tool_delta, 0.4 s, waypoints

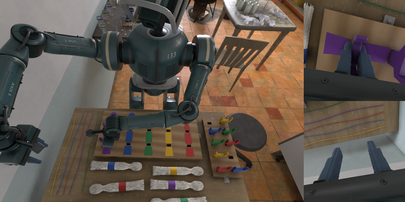R -382 549 146, 0 100 1, -2 1 -100, 46. L -209 742 255, -33 94 0, 2 1 100, 11. Base. Camera 771, 2 83 56, 100 -2 0

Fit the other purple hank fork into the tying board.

R500500501 L499500502499501500523 B500500500
